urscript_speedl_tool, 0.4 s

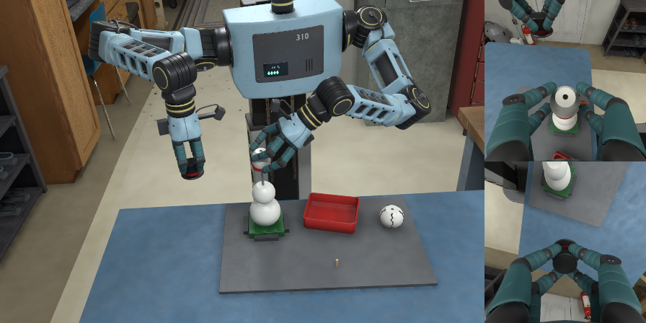R -167 605 918, 0 100 0, 28 0 -96, 9, tips 19 -13 130, 19 12 129, -19 7 129, -19 -7 129. L -11 640 985, -78 62 -6, -7 0 100, 27, tips 19 23 130, 19 -20 130, -19 -28 131, -19 27 131. Camera 863, -5 55 83, 100 8 0

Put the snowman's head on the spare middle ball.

speedl(in_tool([0.000, 0.000, 0.000, 0.00, 0.00, 0.00]), a=5) # right
rq_move(255) # right
set_thumb([0.000, 0.000, 0.000]) # right
set_index([0.000, 0.000, 0.000]) # right
set_middle([0.000, 0.000, 0.000]) # right
set_ring([0.000, 0.000, 0.000]) # right
speedl(in_tool([-0.076, 0.001, 0.061, 0.00, 0.00, 0.00]), a=5) # left
rq_move(195) # left
set_thumb([0.000, 0.000, 0.000]) # left
set_index([0.000, 0.000, 0.000]) # left
set_middle([0.000, 0.000, 0.000]) # left
set_ring([0.000, 0.000, 0.000]) # left
